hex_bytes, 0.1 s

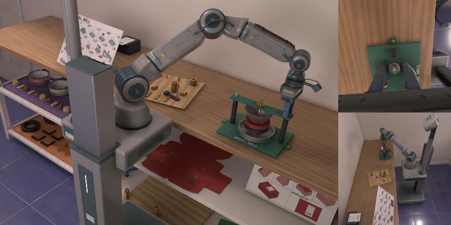R 503 767 1245, 0 100 -1, -60 -1 -80, 34. Base. Camera 929, 2 53 85, 100 -4 0

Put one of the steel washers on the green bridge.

7FA7FF7BE800800800B18800800800
